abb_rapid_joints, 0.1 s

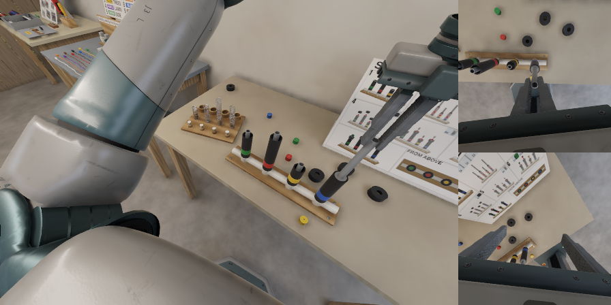R joints 142 40 -128 82 -53 96 -93, 603 -349 418, 0 0 -100, -83 -55 0, 128. L joints 119 2 -91 93 119 -88 90, 481 -114 314, 0 0 -100, 0 -100 0, 16. Torso joints 648. Base. Camera 123 34 569, 56 31 -77, 48 -88 0
T_ROB_R: MoveAbsJ [142.3,39.8,-128.1,81.9,-53.3,95.8,-92.9], vmax, fine, tool0;
T_ROB_R: g_MoveTo 128.0;
T_ROB_L: MoveAbsJ [118.7,2.4,-91.5,93.2,118.6,-88.4,90.1], vmax, fine, tool0;
T_ROB_L: g_MoveTo 15.7;
Set_torso [648.3];
Set_base [0.0,0.0,0.0];

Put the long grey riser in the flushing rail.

T_ROB_L: MoveAbsJ [118.0,2.6,-92.5,94.3,117.9,-86.9,90.4], vmax, fine, tool0;
T_ROB_L: g_MoveTo 0.0;
